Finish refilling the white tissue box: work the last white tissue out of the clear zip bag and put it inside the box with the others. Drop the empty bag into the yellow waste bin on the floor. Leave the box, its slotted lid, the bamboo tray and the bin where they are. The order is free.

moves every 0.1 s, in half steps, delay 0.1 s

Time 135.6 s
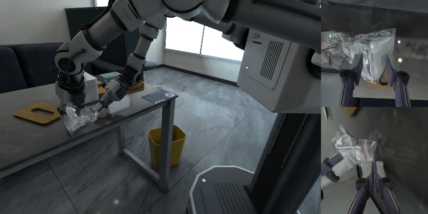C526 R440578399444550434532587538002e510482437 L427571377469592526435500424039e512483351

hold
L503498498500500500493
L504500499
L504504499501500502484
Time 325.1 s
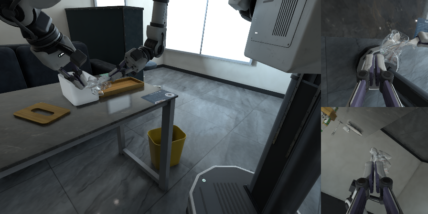C526 R460543400435538434572557461002e513446431 L443539368516586548555451568002e508461336

R505494514 L500502490
R505496514 L501502492
R505496516 L501502492
R504496515 L501500492
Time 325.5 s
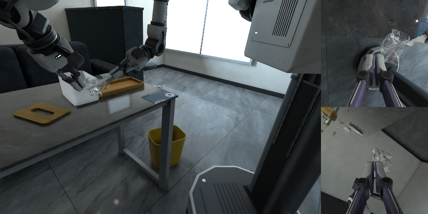C526 R460542402435538434572557461002e513444434 L443540366516586548555451568002e507463335

R504496509 L502500493
hold
hold
hold
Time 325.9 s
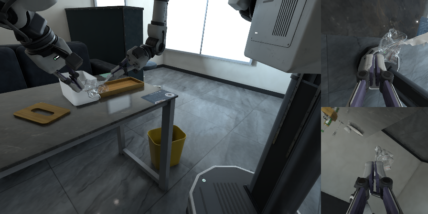C526 R461542404435538434572557461002e513444437 L442540365516586548555452568002e507463334

hold
hold
hold
hold
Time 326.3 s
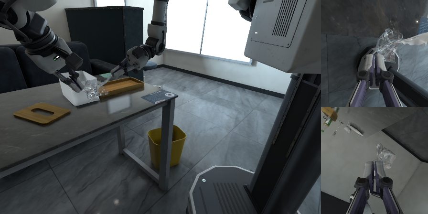C526 R460542404435538434572557461002e513444437 L442540365516586548555452568002e507463334

hold
hold
hold
hold
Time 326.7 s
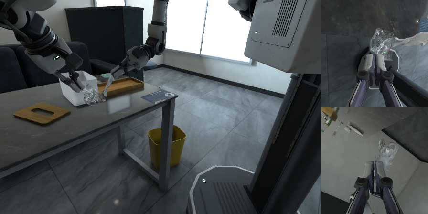C526 R460542404435538434572557461002e513444437 L442540365516586548555452568002e507463334

hold
hold
hold
hold
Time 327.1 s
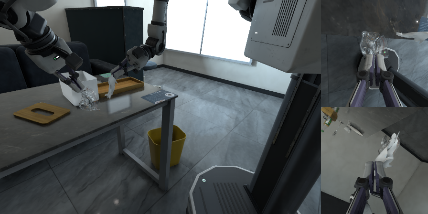C526 R461542404435538434572557461002e513444437 L442540365516586548555452568002e507463334

hold
hold
hold
hold
